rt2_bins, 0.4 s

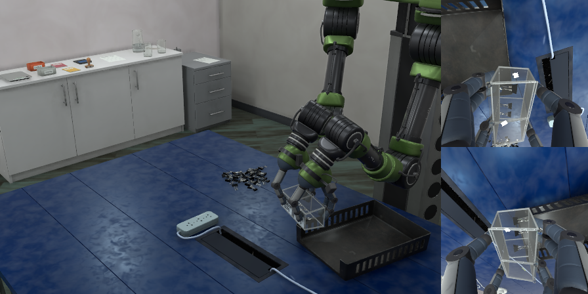R 544 218 127, 4 19 -98, -99 13 -2, 52, tips 0 -34 145, 12 35 147, -12 35 146. L 557 317 128, 4 -2 -100, 99 -13 4, 52, tips 0 32 145, 12 -37 146, -12 -36 147. Camera 1260 1281 817, -38 -84 -39, -91 42 -2

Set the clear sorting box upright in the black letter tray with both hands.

0 70 162 126 129 129 147 179 128 128 128 128 128 128 128 128 128 63 162 126 129 127 148 179 128 128 128 128 128 128 128 128 128
